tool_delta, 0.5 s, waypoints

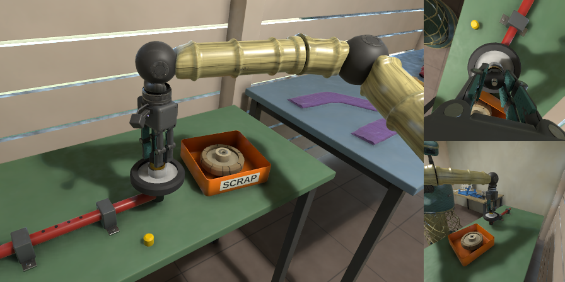R -93 465 642, 0 100 0, -72 0 69, 34. Camera 628, 5 54 84, 100 -9 0

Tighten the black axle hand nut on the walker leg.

R501500502499501618479
